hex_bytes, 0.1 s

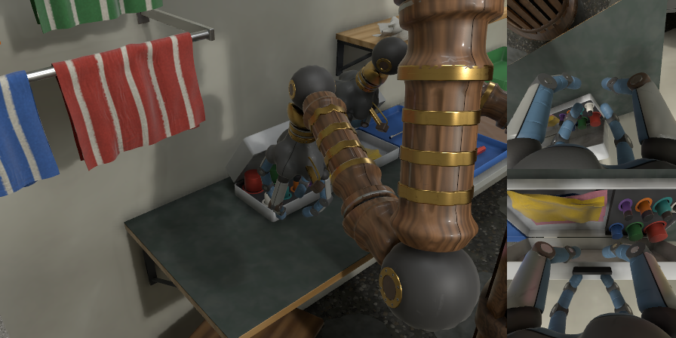R 180 570 1179, -37 78 50, -90 -44 1, 61, tips 0 -41 179, 41 0 179, 1 40 178, -40 0 179. L 53 602 855, -13 98 17, -54 7 -84, 59, tips 0 40 179, 40 0 179, 0 -39 179, -40 0 178. Base. Camera 1541, -2 52 86, 100 5 0

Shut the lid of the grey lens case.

8037F97FC7F57F9801AE18008008008008008007F4804808800800800800800800800800800B1C800800800800800800800800800800800800800800800
